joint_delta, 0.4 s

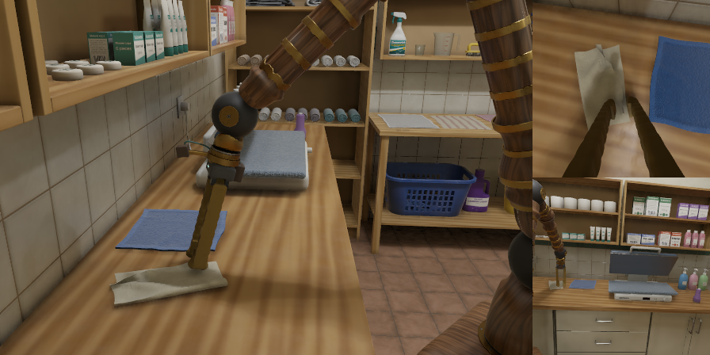R joints -46 17 118 10 30 -26, 530 560 932, 12 25 -96, 89 -45 0, 28. Camera -241 1030 1415, 72 -62 -32, -65 -76 0

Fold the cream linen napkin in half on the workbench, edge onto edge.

R500503503501494499472
